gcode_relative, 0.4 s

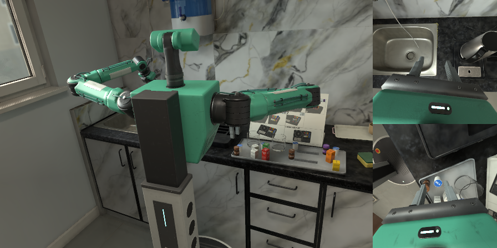R 438 -137 110, 1 0 -100, 96 -28 1, 46. L 581 432 345, 59 -1 -81, -22 -96 -15, 56. Base. Camera -943 -517 804, 83 40 -39, 40 -91 -10

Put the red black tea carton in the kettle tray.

T1 G91 G1 X-28.5 Y-91.0 Z4.2 A0.5 B-0.3 C-4.6 S46.3
